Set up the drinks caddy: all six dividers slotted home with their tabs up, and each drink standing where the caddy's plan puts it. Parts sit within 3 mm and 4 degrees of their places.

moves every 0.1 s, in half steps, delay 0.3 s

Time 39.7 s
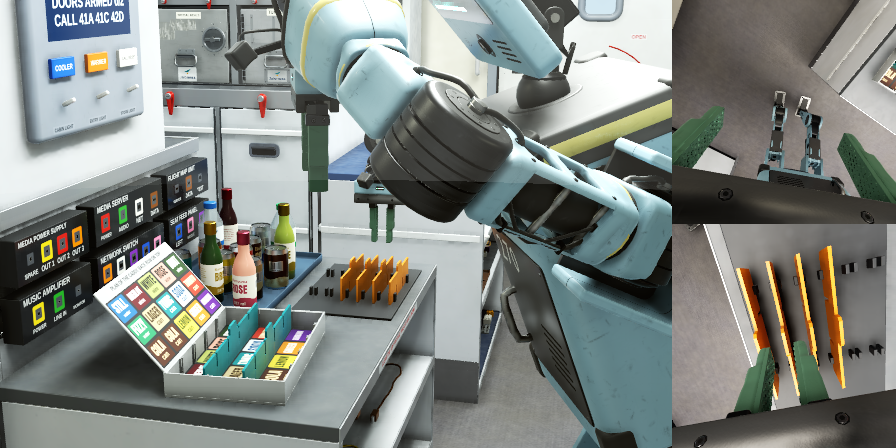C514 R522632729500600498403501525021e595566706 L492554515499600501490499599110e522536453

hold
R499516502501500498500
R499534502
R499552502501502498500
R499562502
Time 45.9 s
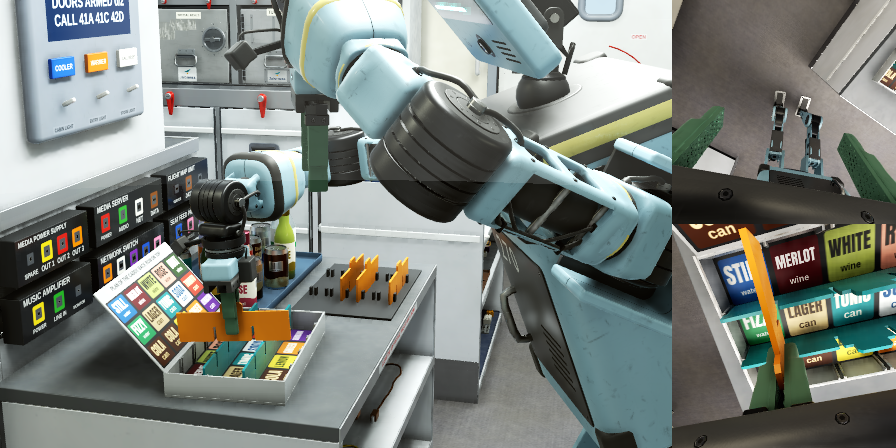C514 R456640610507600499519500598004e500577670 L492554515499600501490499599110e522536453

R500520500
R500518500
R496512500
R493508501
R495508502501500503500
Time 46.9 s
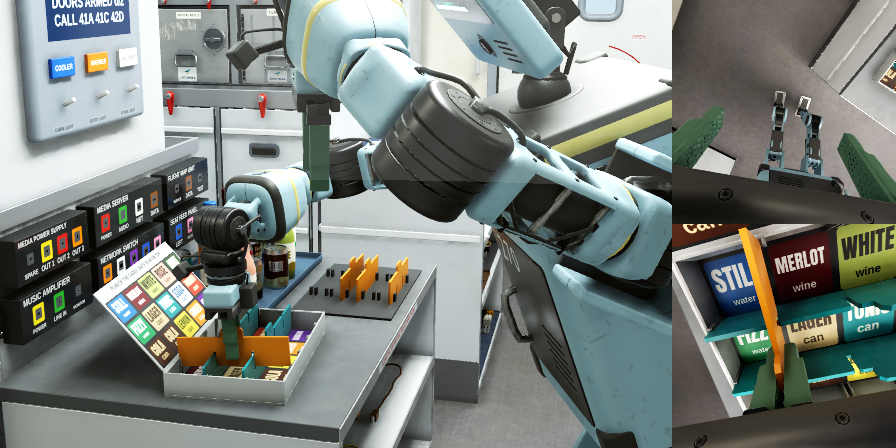C514 R456650610504600499519500598004e501581670 L492554515499600501490499599110e522536453

R500518500
hold
R500502500500500500500
hold
R500502500501500498517
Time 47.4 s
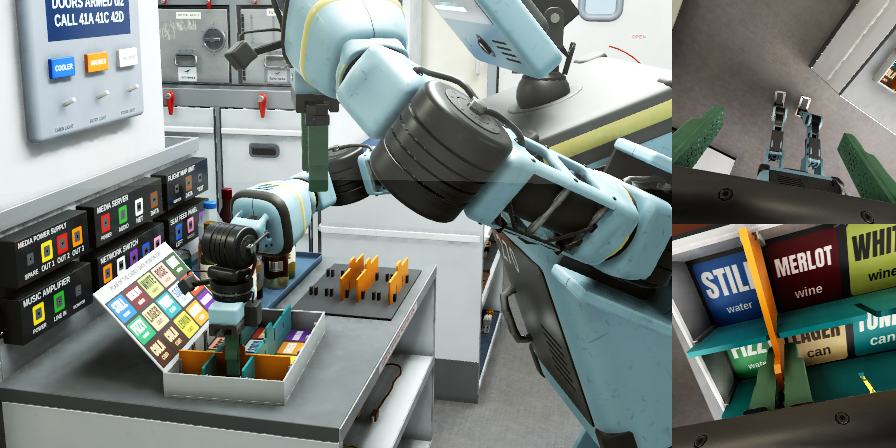C514 R456656610500600500519500598004e501584670 L492554515499600501490499599110e522535453

hold
hold
hold
R500496500
R500484500
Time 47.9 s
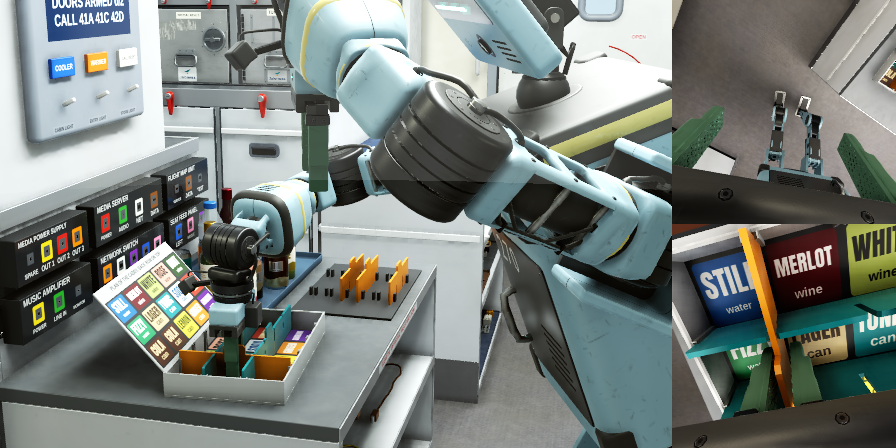C514 R456656610500600500519500598020e501584670 L492554515499600501490499599110e522536453

R500466500
R502440501
R504418504e502458514
R514414521500492500500e513454529
R528426543500484500500
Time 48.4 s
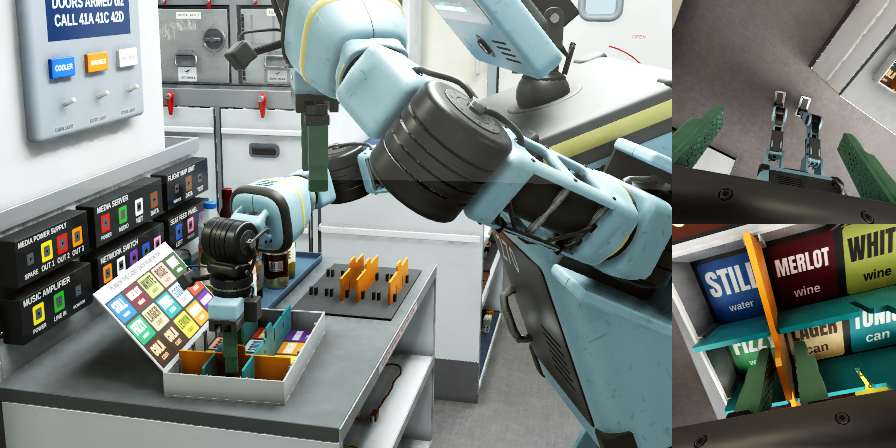C514 R456652610500600500518500598021e501582670 L492554515499600501490499599110e522536453

R542458568500476500500
R554484585500470500500
R559498592498468499500
R558498589499466497500
R558498589501466498500
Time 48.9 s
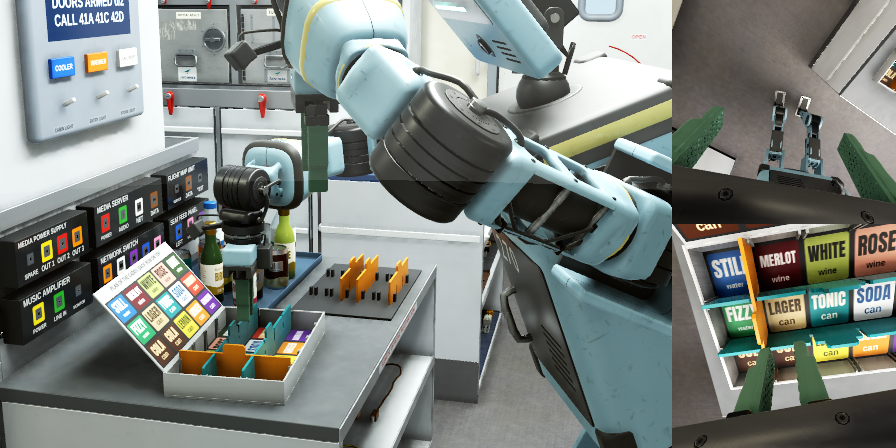C514 R463633622499600500504500600021e512572686 L492554515499600501490499599110e522536453

R558498591500468500500
R558498591500468500500
R559500592501466498500
R559500592501466498500
R558498589500468500500
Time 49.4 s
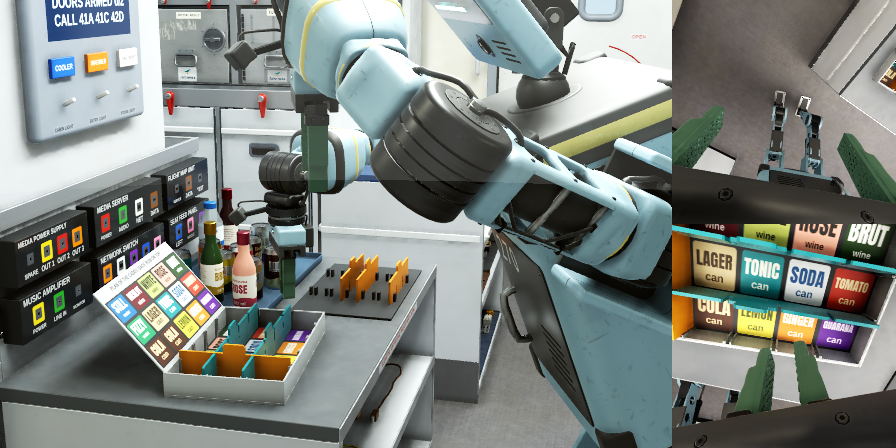C514 R479632647499600499473500596021e537570703 L492554515499600501490499599110e522536453

R558498589500466500500
R558498591500466500500
R558498591500466500500e598492504
R557498588501466498500e592496499
R558498591501466498500e586494493
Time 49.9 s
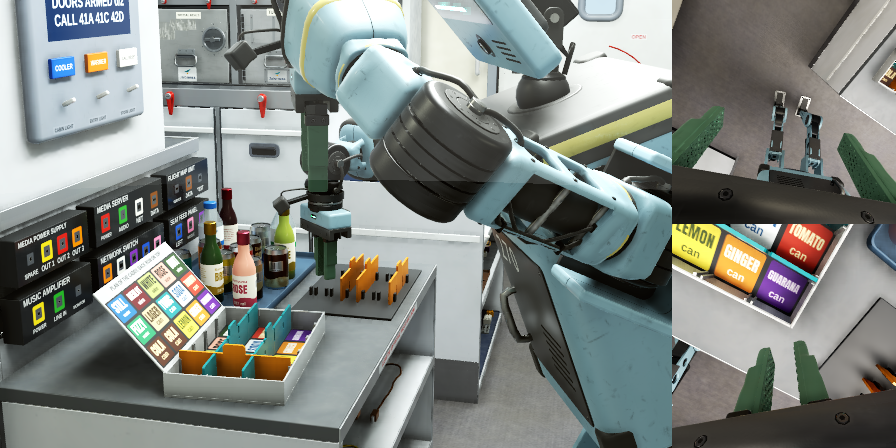C514 R496632673500600500444500583021e566566710 L492554515499600501490499599110e522536453

R558498591500468500500
R558498589500468500500
R558498591501466498500
R556498590500466500500e554496485
R556498590500466500500e550502485
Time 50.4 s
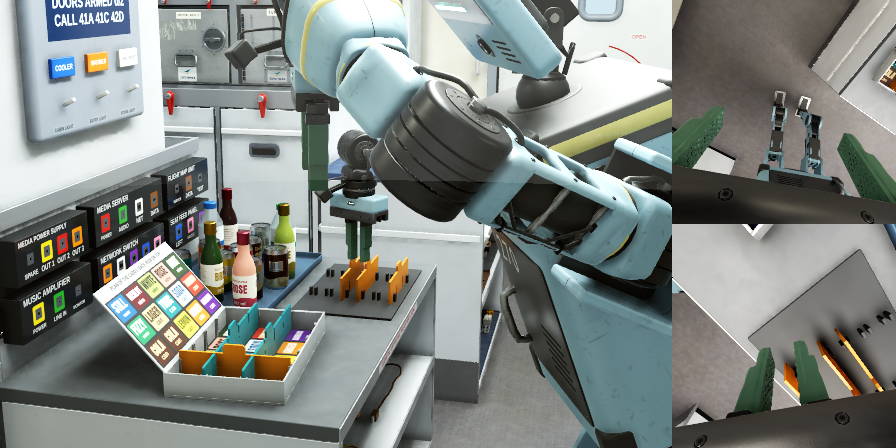C514 R510631696500600500423500564021e585564708 L492553515499600501490499599110e522535453

R554500585500468500500e538500486
R549500576500472500500e530498488
R534508553503480499500
R517516529503488499500
R507514512
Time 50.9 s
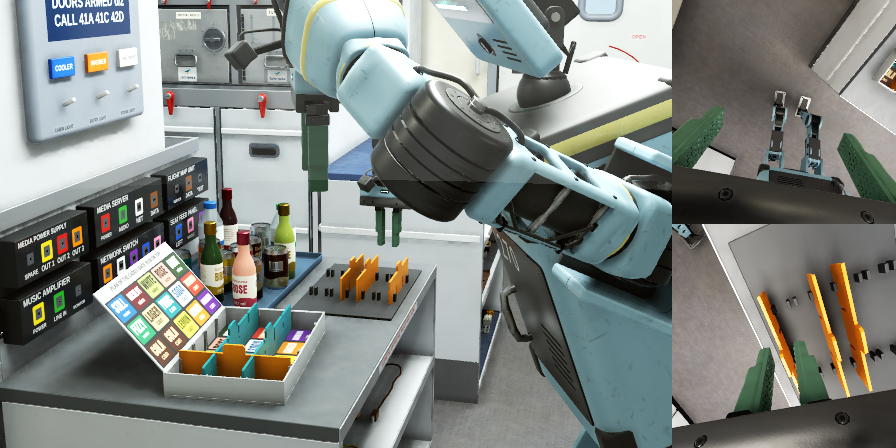C514 R527631723500600499406500534021e602563704 L492554515499600501490499599110e522536453

hold
hold
R499514497
R499534497
R498552499497500501500
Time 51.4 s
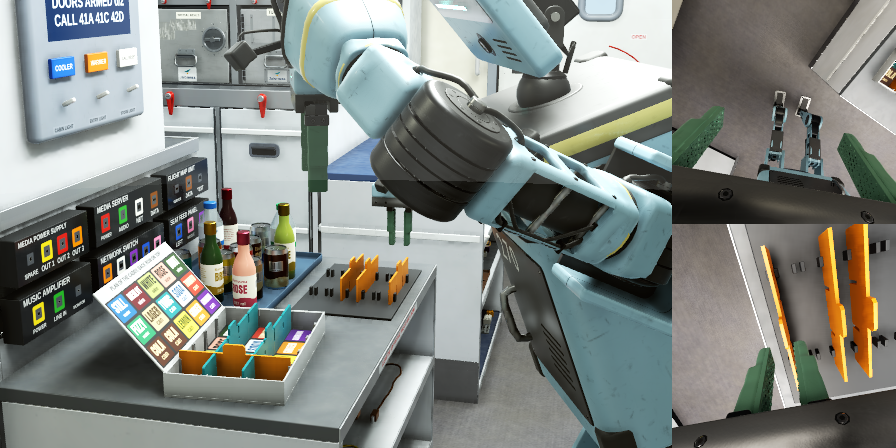C514 R531633729500600500404500527021e602563703 L492554515499600501490499599110e522535453

R496562498e486514506
R498564499e487516505
R500558500e487512505
R500548500e487508505
R498534499e488506505
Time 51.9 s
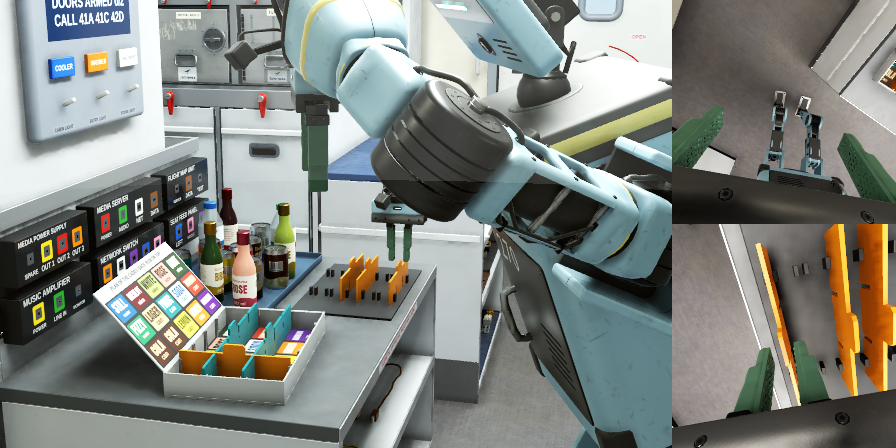C514 R531645728500600499404500527021e599565705 L492554515499600501490499599110e522536453

R500520500
hold
hold
R501498498500500500480
hold
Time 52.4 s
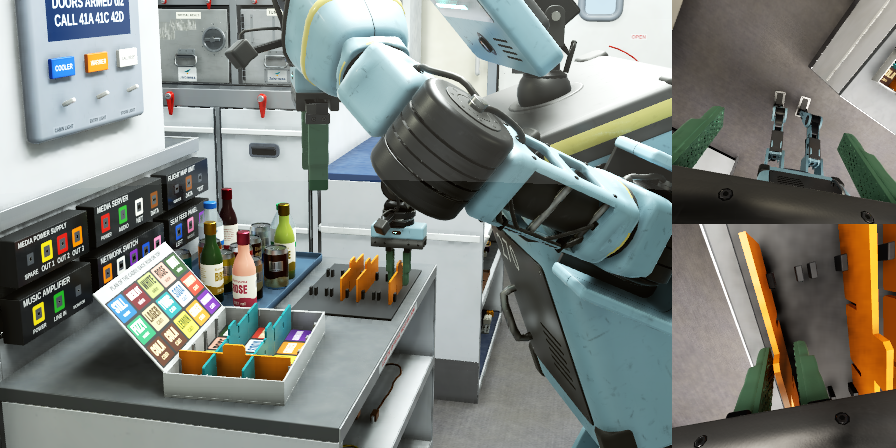C514 R531655728500600499404500527021e596567706 L492554515499600501490499599110e522535453

hold
hold
hold
hold
R500484500
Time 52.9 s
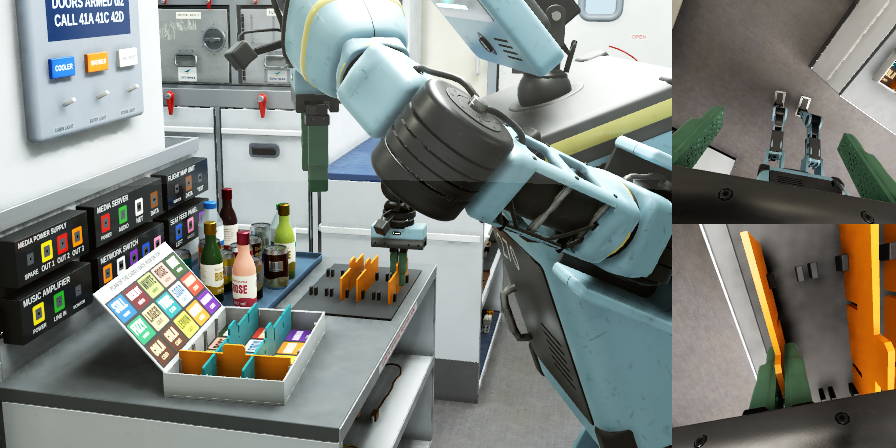C514 R531655728500600499404500527003e597567706 L492554515499600501490499599110e522535453

R500466500
R500442500
R497426496500502500500e520490492
R486430479501510498500e512494495
R469444455501518498500
R451462433503528499500
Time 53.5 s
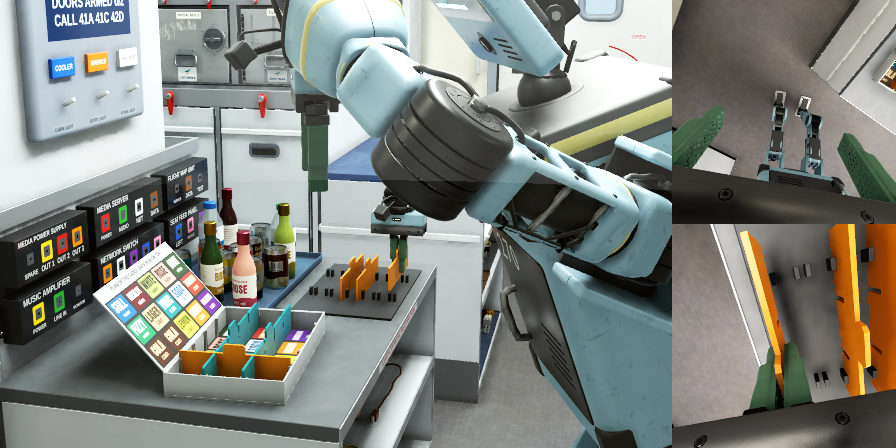C514 R531645728500600499404500527003e599565705 L492554515499600501490499599110e522535453

R441480417503534499500
R436486413501536498500e449508517
R438486413500538500500e443512516
R436486413500538500500e432508515
R438486413501538498500e424508514
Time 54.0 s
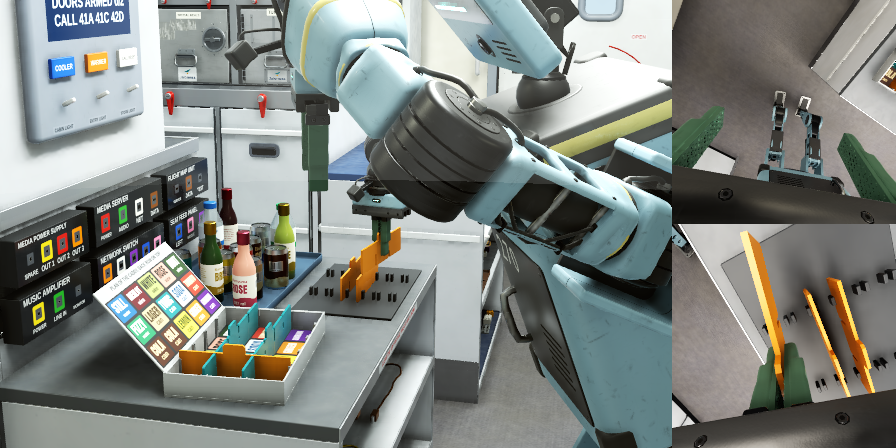C514 R519634712501600501413500549003e595563706 L492554515499600501490499599110e522535453

R438486413503538499500e415508509
R436486413503538499500e408508506
R439486412501538498500e404510499
R436484413500538500500
R436486413501538498500
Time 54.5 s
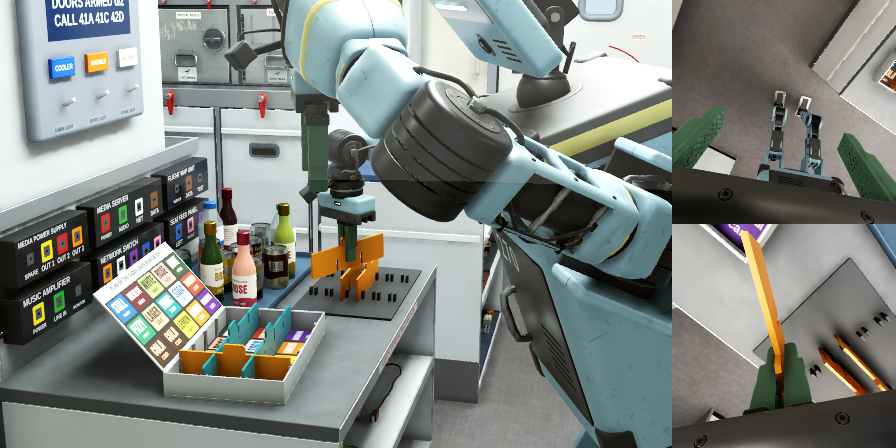C514 R500630685503600502438500579003e570566710 L492554515499600501490499599110e522535453

R436484413501538498500
R439486412501538498500
R439486412500536500500
R438486413500536500500
R438486413499538497500e407496449
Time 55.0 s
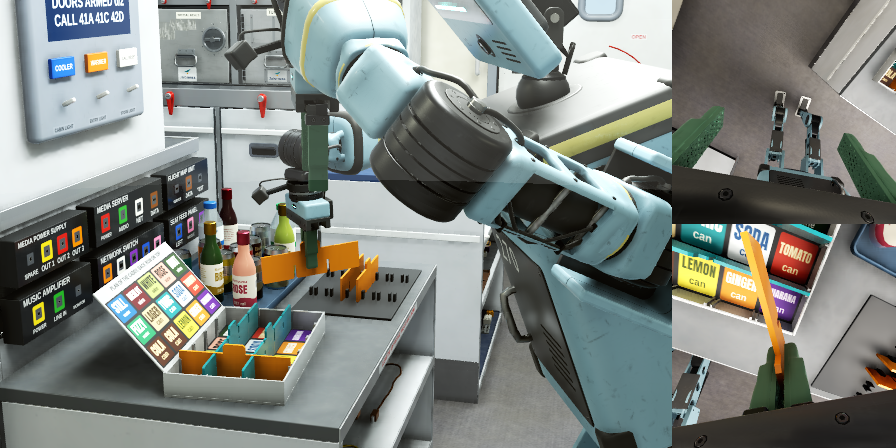C514 R482625660505600502470500595003e542568705 L492554515499600501490499599110e522535453

R436486413499538497500
R436488413500536500500
R445508422500532500500
R455528438500528500500
R475538465500516500500
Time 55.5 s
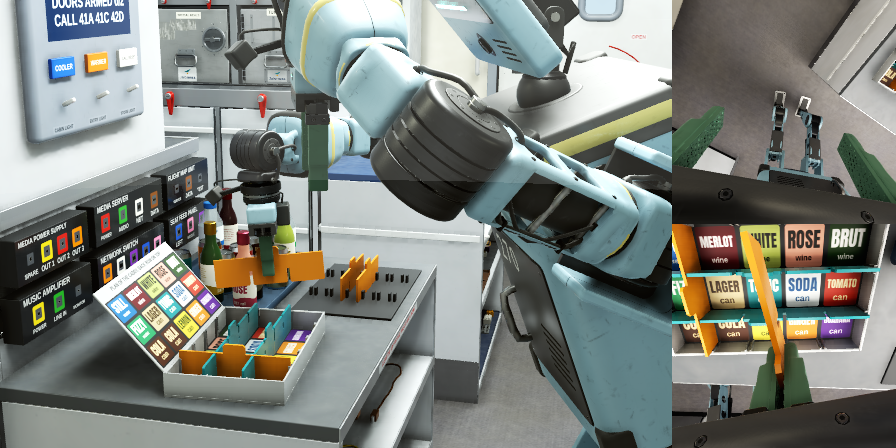C514 R465622635507600500505500600003e516568690 L492554515499600501490499599110e522535453

R491534487
R499520497
hold
R500500500
hold
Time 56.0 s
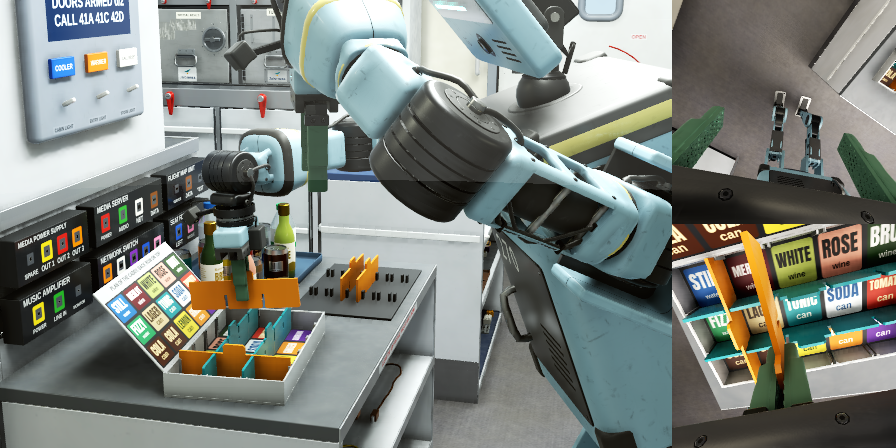C514 R459629626507600499518500598003e508571682 L492554515499600501490499599110e522535453

R499502502500502500500
R499518502
R499534502
R500544500
R498544499
R500538500e499508497
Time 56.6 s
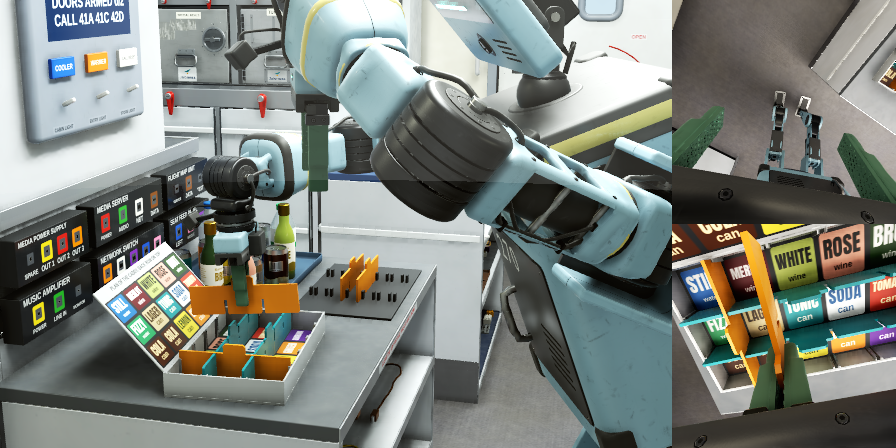C514 R459634626507600499519500598003e509573682 L492554515499600501490499599110e522535453

R500530500
R500524500
R500524500
R500520500
R500516500
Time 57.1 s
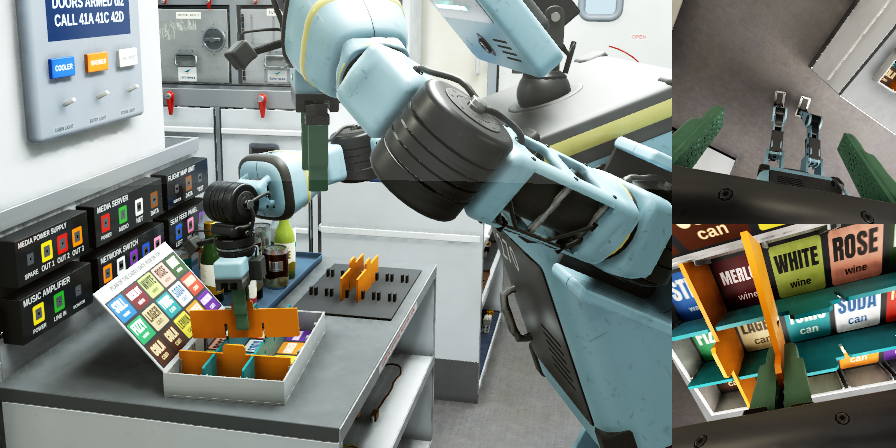C514 R458643626507600499519500598003e508576681 L492554515499600501490499599110e522535453

R497512501
R495508502
R496508500499500502500
R496514500500500504500
R497520501503500508500
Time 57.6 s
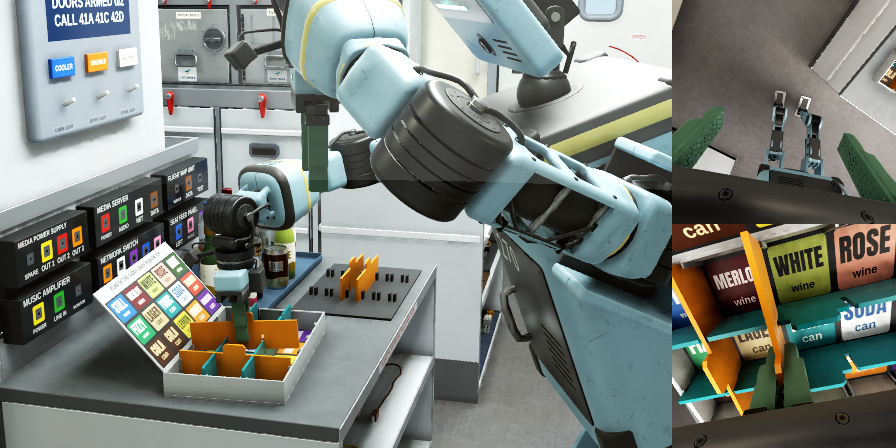C514 R458648626507600499519500598003e508578681 L492554515499600501490499599110e522535453

R500526500502502510500
R500530500500502509500
R500530500
R500516500
R500506500
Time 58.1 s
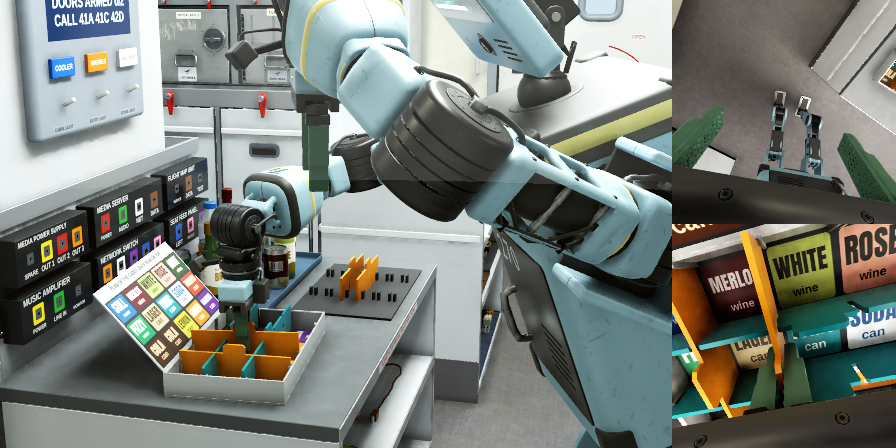C514 R458654626501600499519500598003e509581681 L492554515499600501490499599110e522535453

hold
R500504500501500498500
hold
R500504500499500497517
hold
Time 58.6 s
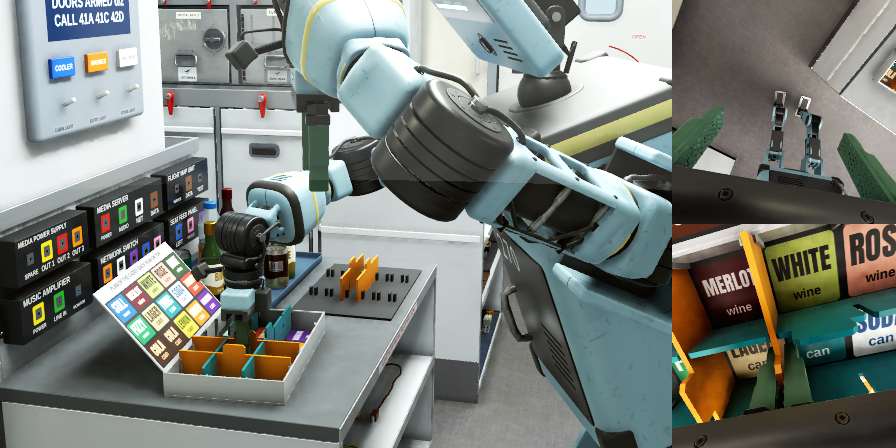C514 R458655626499600500519500598003e510582681 L492554515499600501490499599110e522535453

hold
hold
R502496501
R500484500
R500468500
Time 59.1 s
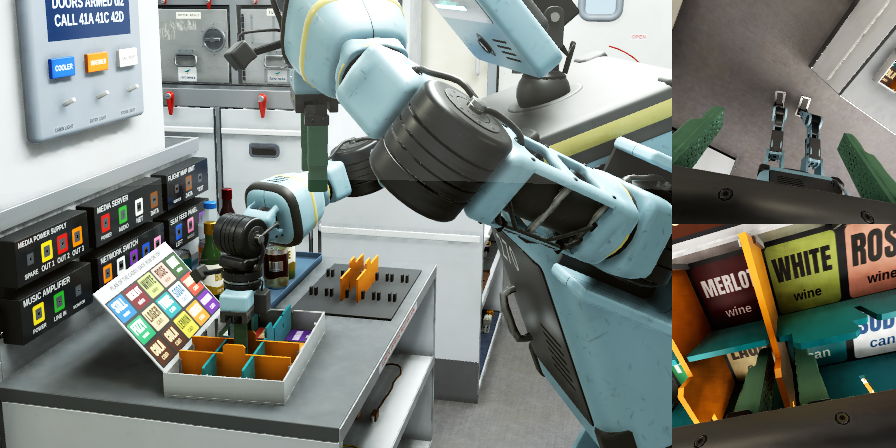C514 R458656626500600500519500598020e509582681 L492554515499600501490499599110e522535453

R500442500
R503418504500498500500
R510414521500492500500
R519426543500484500500e530462535
R530456566500474500500
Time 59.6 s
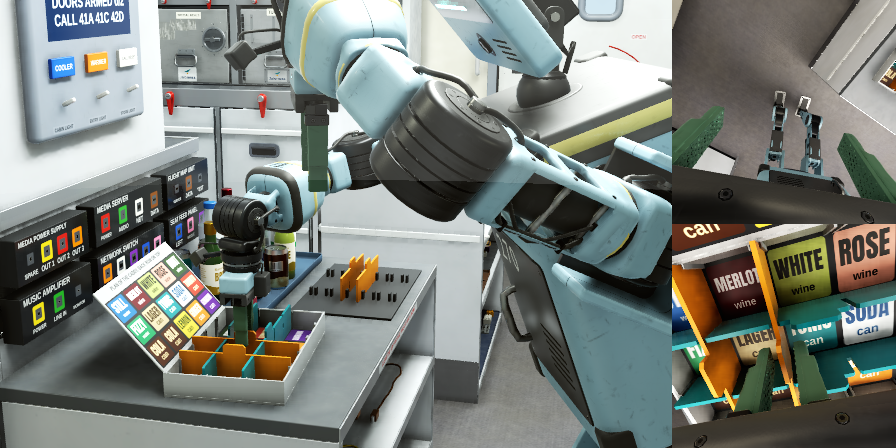C514 R459643627500600499519501598020e510577683 L492554515499600501490499599110e522535453

R539484584500466500500
R542498592501464498500
R540500591501464498500
R540498591500464500500
R542498592500464500500
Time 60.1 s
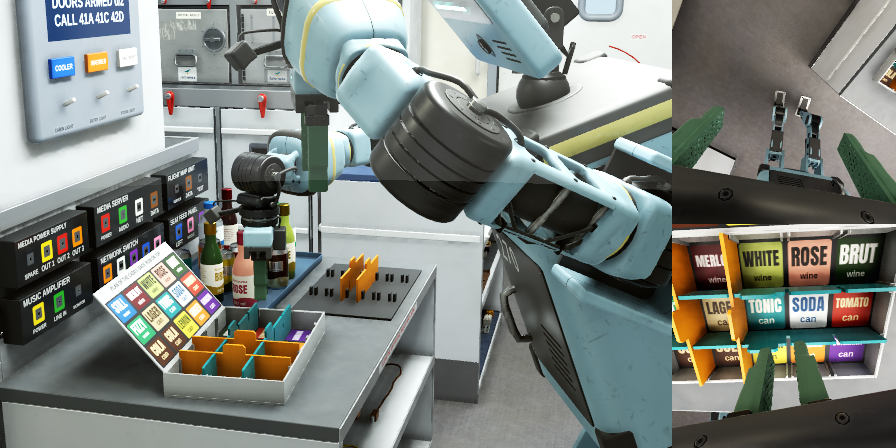C514 R466633643500600500496500600020e521571693 L492554515499600501490499599110e522535453

R542498592500464500500
R542498592501464498500
R540498591501462498500
R540498591500462500500
R541498594500464500500
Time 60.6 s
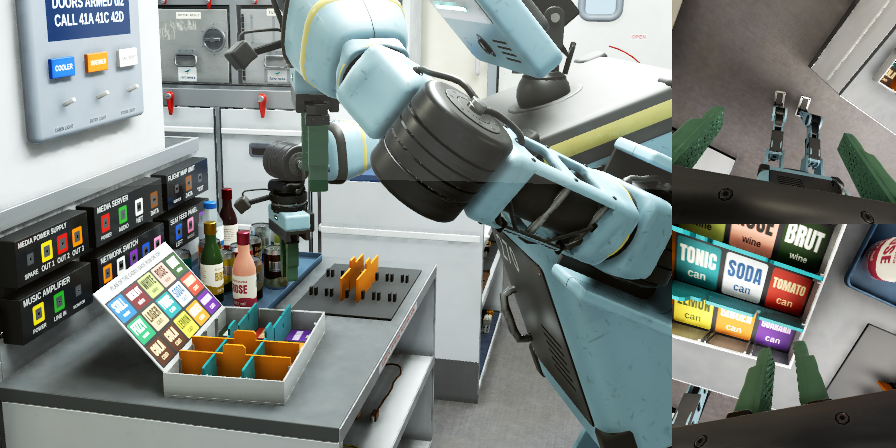C514 R477632669500600500463500593020e542570705 L492554515499600501490499599110e522535453

R542498592500464500500
R540498591500464500500
R540498591500464500500e551500505
R540500591500462500500
R540498591500462500500
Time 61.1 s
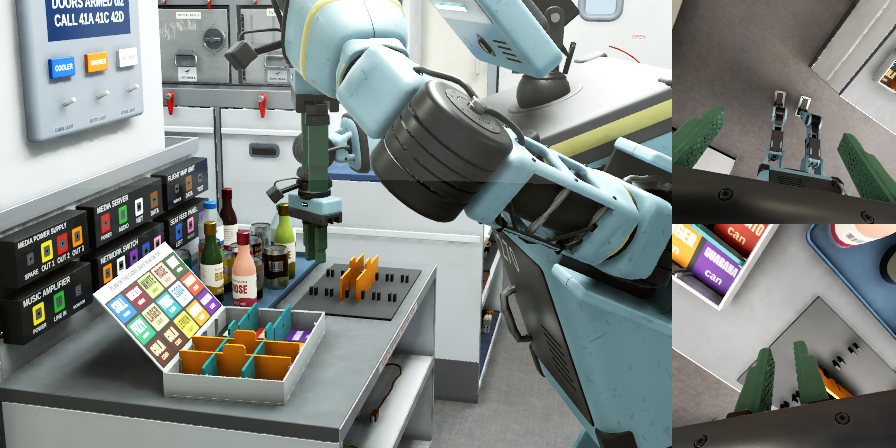C514 R489631697500600500431500572020e565566710 L492554515499600501490499599110e522535453

R540498591501464498500
R538498590502464501500
R538498586502466501500
R535500578500468500500
R523510554500478500500e504506500
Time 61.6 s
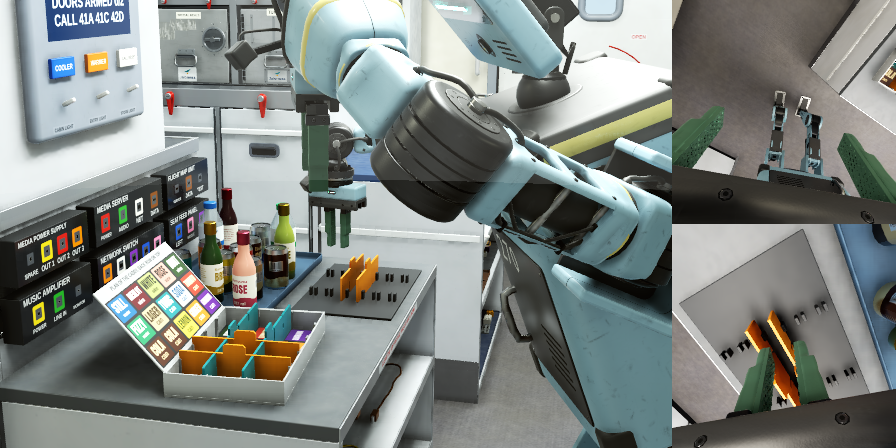C514 R500631723500600500410500544020e576565710 L492554515499600501490499599110e522535453

R511516528502488501500
R504512511
hold
R500500500501500498500
hold
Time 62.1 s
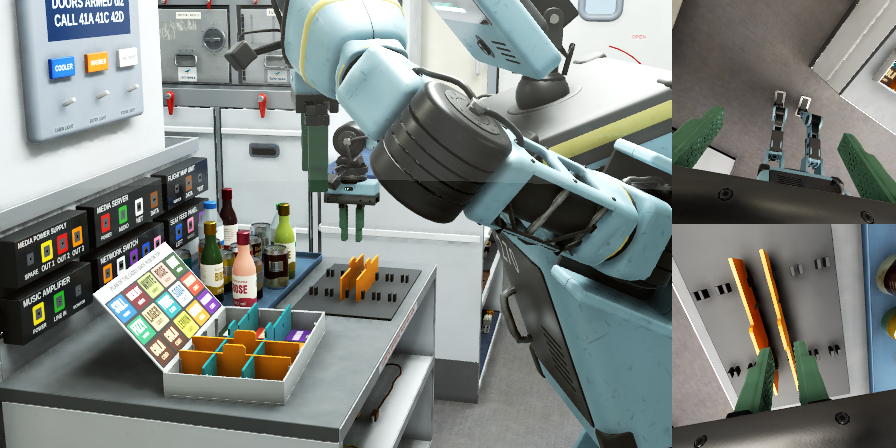C514 R506633735500600500404500528020e578566709 L492554515499600501490499599110e522536453

hold
R501516498
R501534498497500501500
R499552497497498501500
R499564497
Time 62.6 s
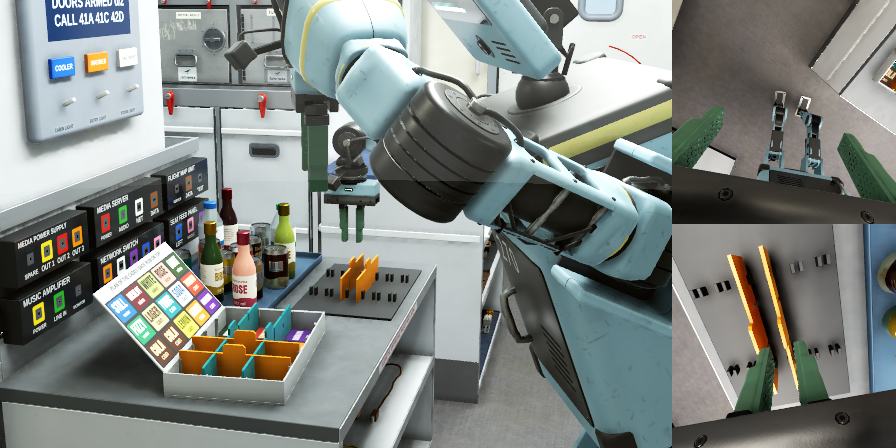C514 R506633735500600501404500528020e578566710 L492554515499600501490499599110e522536453

R498564499
R500558500
R500548500
R500536500
R500518500
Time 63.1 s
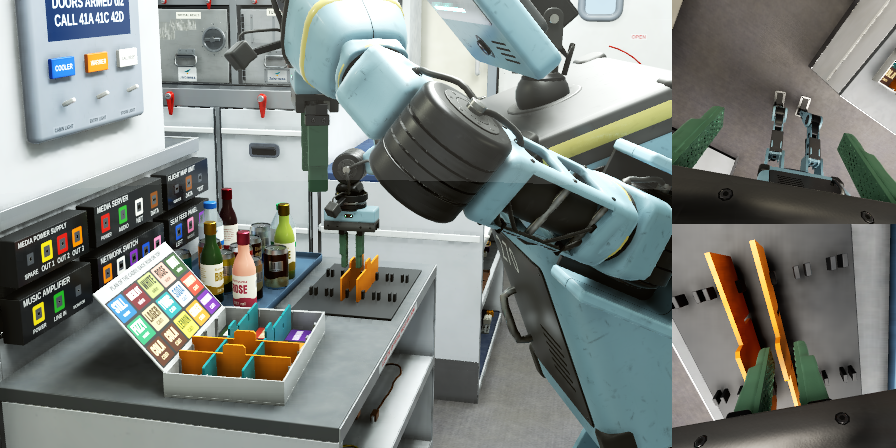C514 R506650735500600500404500527020e573566710 L492554515499600501490499599110e522536453

hold
hold
R500500500500500500480
hold
hold
hold
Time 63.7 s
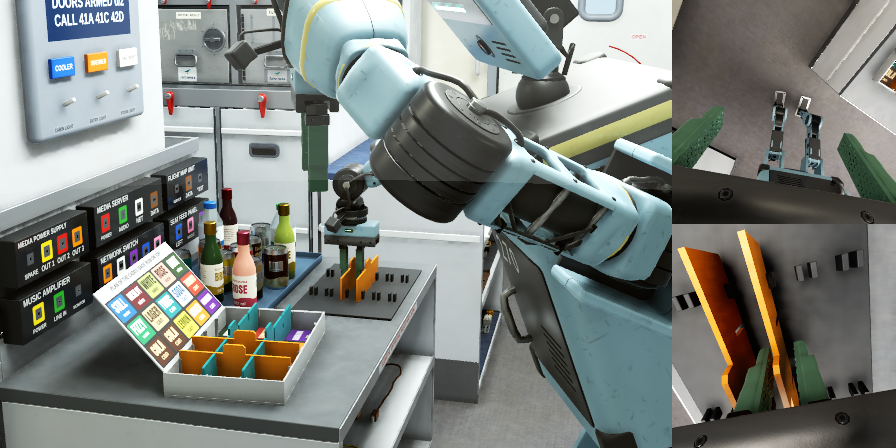C514 R506655735500600500404500527019e571567710 L492554515499600501490499599110e522536453

hold
hold
R500486500
R500468500
R502446501e522500500
R502428501e528498498
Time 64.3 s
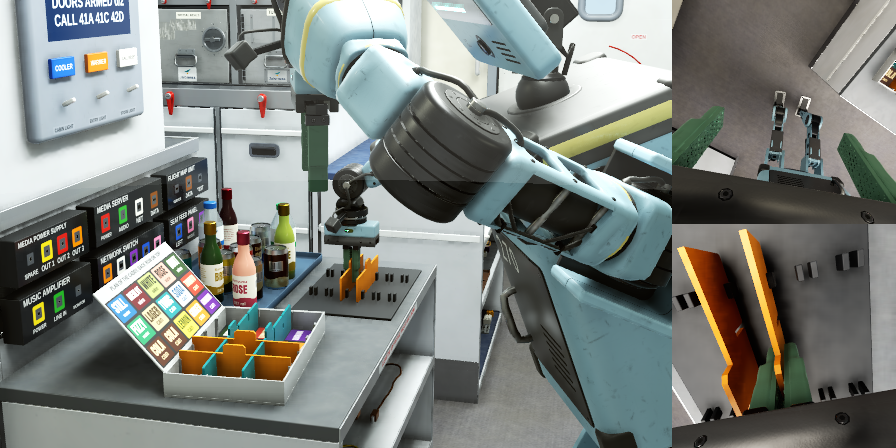C514 R506654735500600500404500527004e571567710 L492554515499600501490499599110e522536453

R499416497e523496498
R496412489500504500500
R485422468500516500500
R475442447501526498500
R464468433501530498500
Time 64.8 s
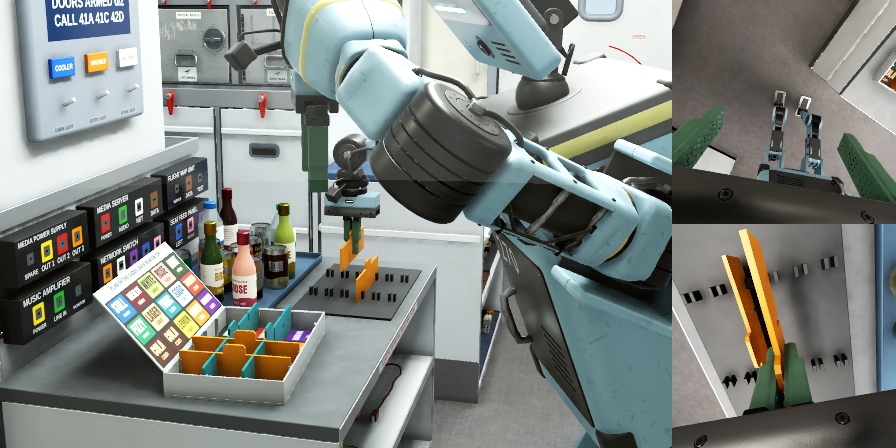C514 R506634734500600500404500528004e578566710 L492554515499600501490499599110e522536453

R463492426501534498500
R464502424501536498500
R464502424500536500500
R463500426500534500500
R463500426501534498500
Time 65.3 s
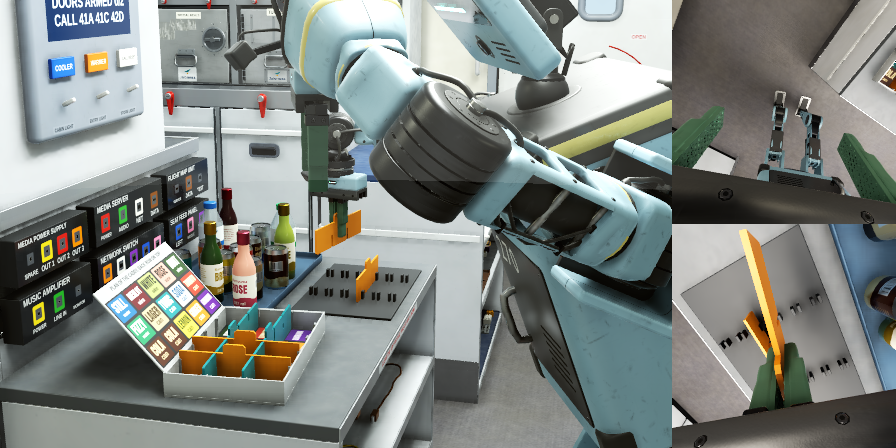C514 R497626716501600501416500555004e573565710 L492554515499600501490499599110e522536453

R464502424501536498500
R464502424501536498500
R464500424501536498500
R463500426500536500500
R464500424500536500500
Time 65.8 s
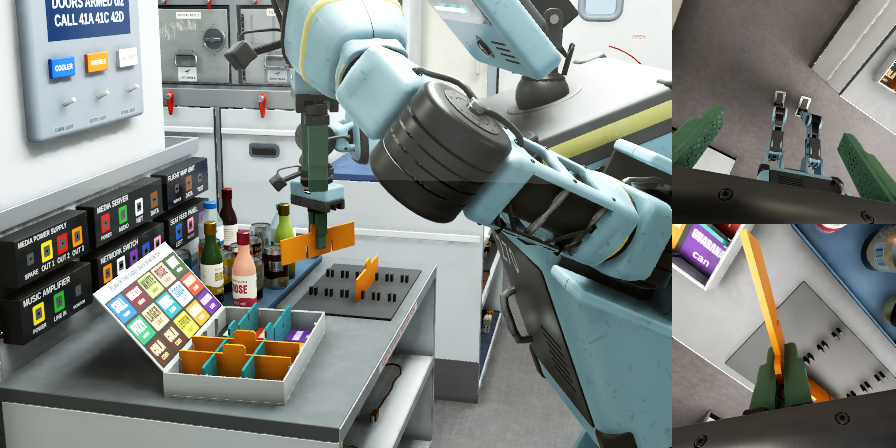C514 R487627695503600501439500579004e561567709 L492554515499600501490499599110e522536453

R464502424501536498500e436504486
R463502426501534498500e436500481
R461498425501534498500
R464502424501536498500
R464502424500536500500
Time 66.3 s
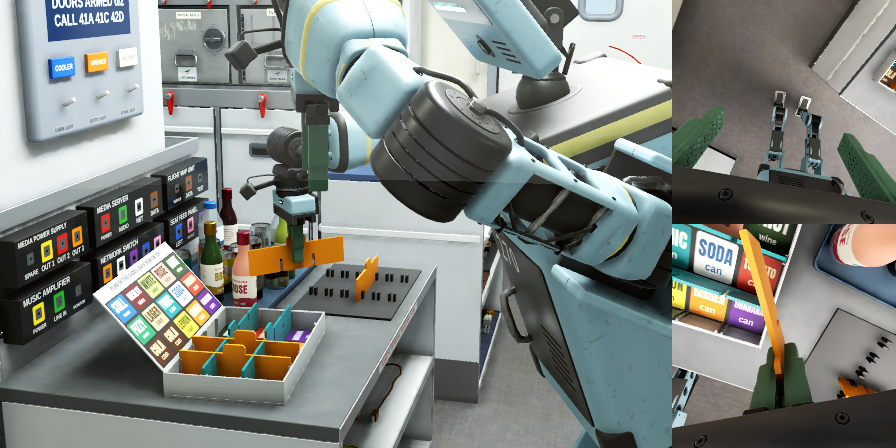C514 R476627674504600501469500595004e544568706 L492554515499600501490499599110e522535453

R466500425500534500500
R465500427501534498500
R466500429499534497500
R469502436498530499500e450500466
R478510458500520500500
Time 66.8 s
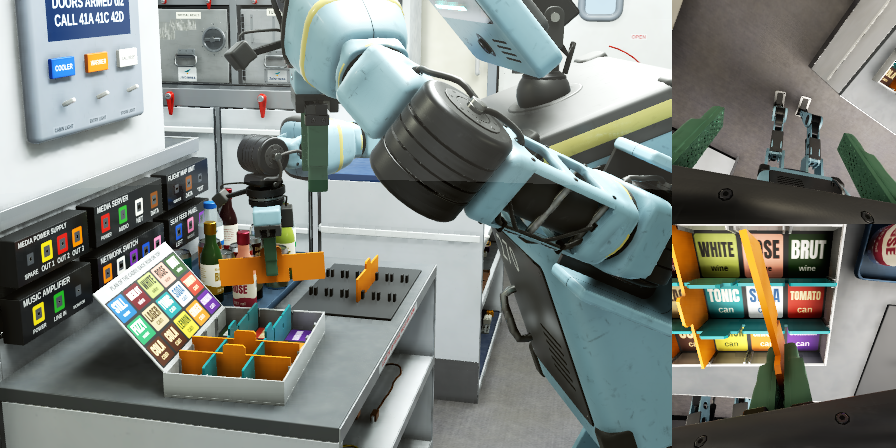C514 R467627652506600500502500600004e526570697 L492554515499600501490499599110e522535453

R490516479500510500500
R497512492
hold
hold
hold
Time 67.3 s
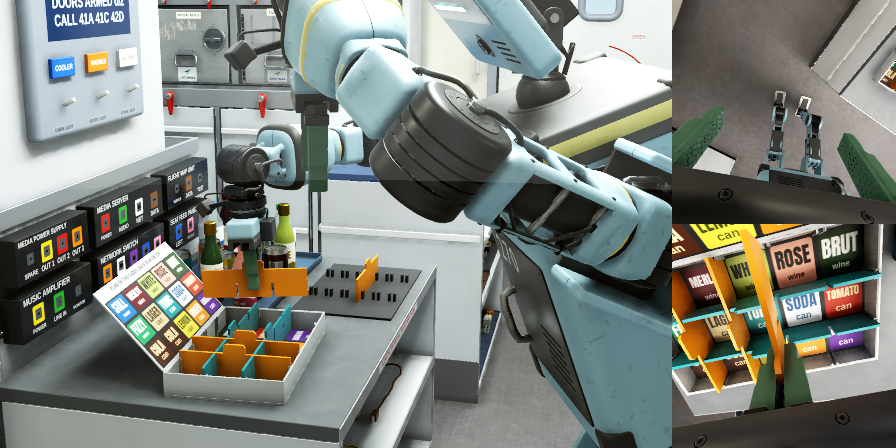C514 R462630642507600499519500598004e518571691 L492554515499600501490499599110e522536453

R497516501499500497500
R496532503500500496500
R497542501
R498544499
R500540500
R501528503
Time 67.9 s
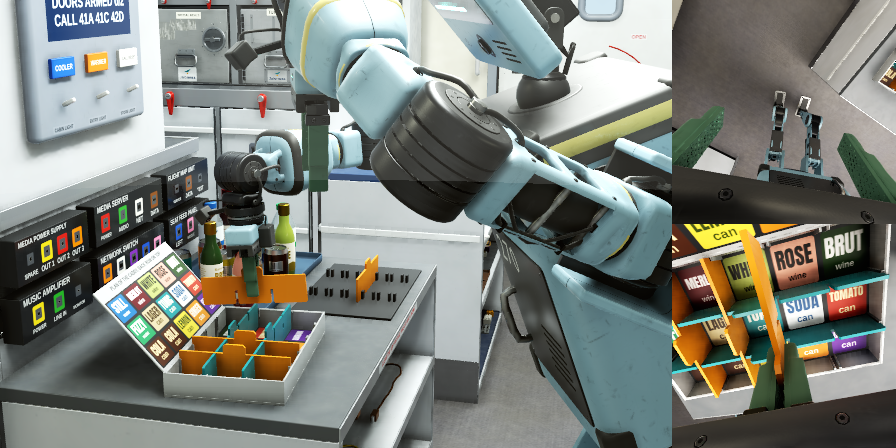C514 R461634642509600498519500598004e517573690 L492554515499600501490499599110e522536453

R502524501
R500522500
R498520499
R498518499
R496512500
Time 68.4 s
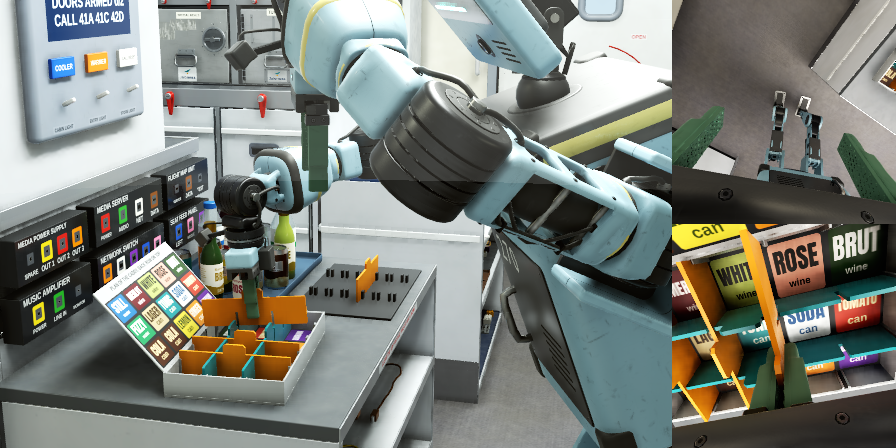C514 R461644642508600499519500598004e517577690 L492554515499600501490499599110e522536453

R495508502
R495508502498500504500
R495514502499500506500
R497520501503500508500
R497526501502500510500
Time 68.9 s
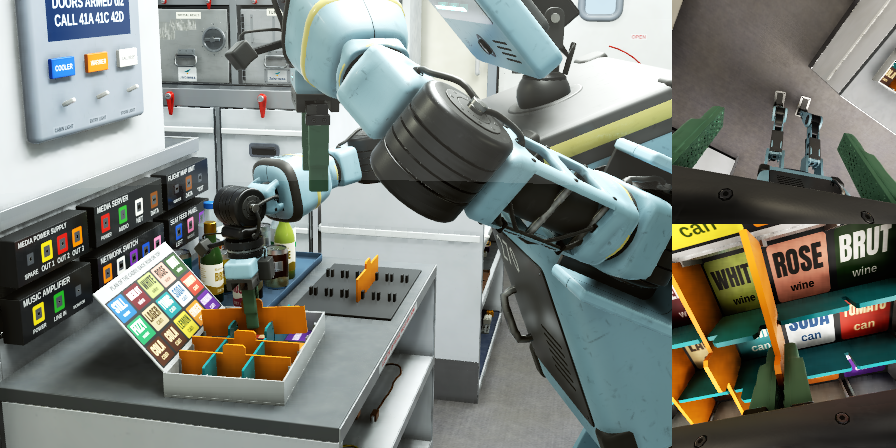C514 R461647642509600499518500598004e516578689 L492554515499600501490499599110e522536453

R498530499501502507500
R497530501500500504500
R497520501501500503500
hold
hold
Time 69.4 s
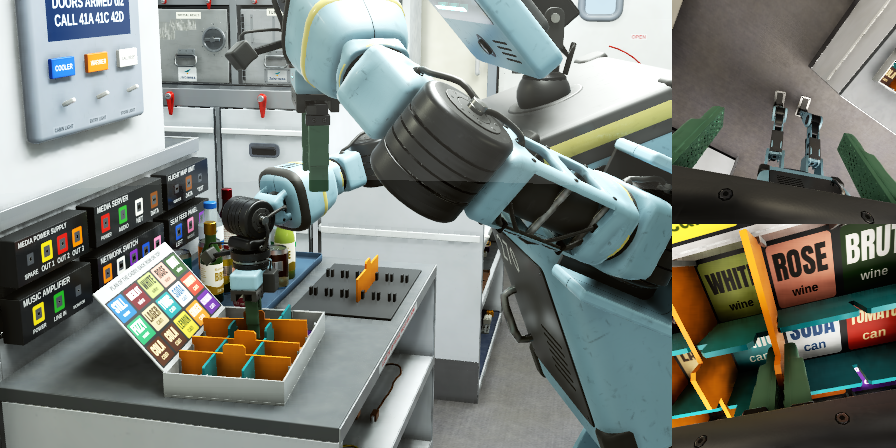C514 R461653642502600499519500598004e518580690 L492554515499600501490499599110e522536453

hold
R497502501500500500517
hold
hold
hold
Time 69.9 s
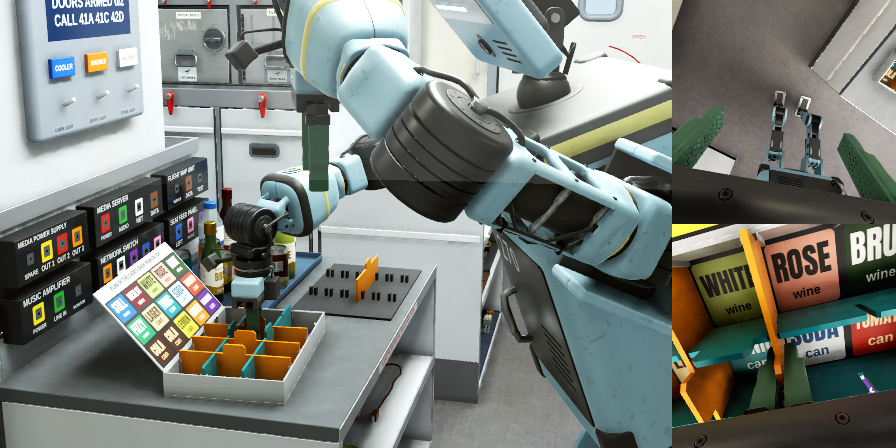C514 R461655642501600500519500598012e518581690 L492554515499600501490499599110e522536453

R503490499
R502478501e501484503
R500454500
R500428500
R506418510500496500500
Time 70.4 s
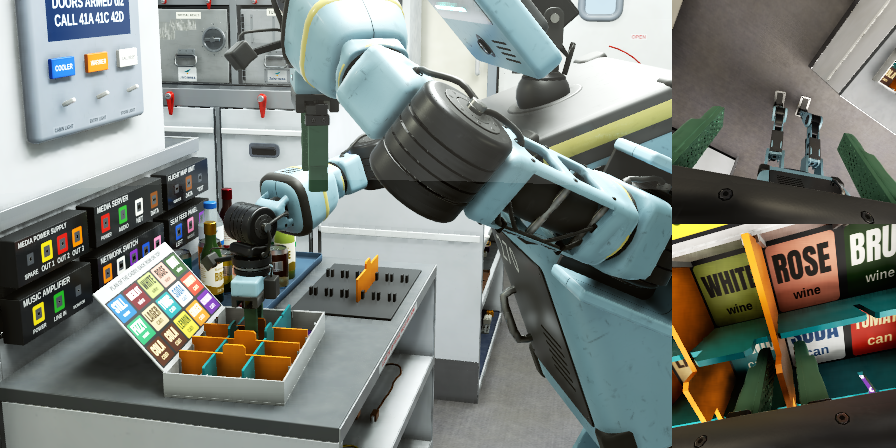C514 R461653642501600500519500598021e518579690 L492554515499600501490499599110e522535453

R516416526500488500500
R528436547501478498500
R538472563501470498500
R543494575498464499500
R547500577498464499500
